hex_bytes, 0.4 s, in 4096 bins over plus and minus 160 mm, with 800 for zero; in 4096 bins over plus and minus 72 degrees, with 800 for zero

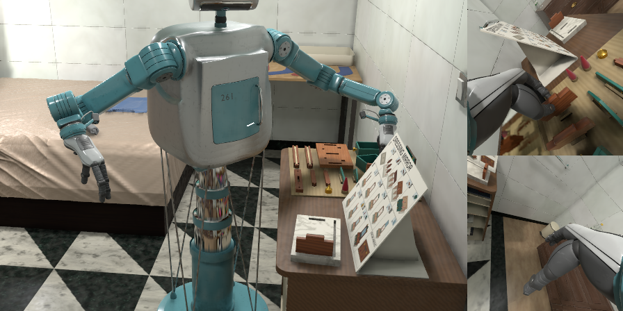R -348 593 1234, 0 100 1, 65 1 -76, 96, tips 15 -12 123, 21 106 124, 4 106 125. L 541 731 1754, 0 100 0, 7 0 100, 8, tips 16 -34 124, 21 -56 125, 4 -57 125. Base. Camera 832, 1 38 93, 100 -1 0

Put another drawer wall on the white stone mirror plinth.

800800800800800800000800800800800800800800800800B6064C59E7FD7F9823FFF800800800800800800800800800800800800
